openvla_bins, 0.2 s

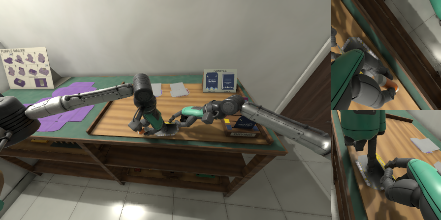R 75 81 510, -23 78 59, -68 -56 47, 0, tips 33 78 95, 29 110 122, 6 40 64, -10 37 59, -22 37 55. L -89 85 490, -56 47 68, -82 -43 -39, 12, tips 16 -32 124, 21 -59 127, 4 -58 126, -15 -143 100, -20 -37 55. Base. Head 18 29. Camera 1204, -7 -74 -67

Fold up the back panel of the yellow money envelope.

128 130 128 128 128 128 0 128 128 128 128 128 128 128 128 128 128 128 128 128 128 128 125 123 116 128 128 128 0 128 128 128 128 128 128 128 128 128 128 128 129 128 128 128 128 128 128 128 128
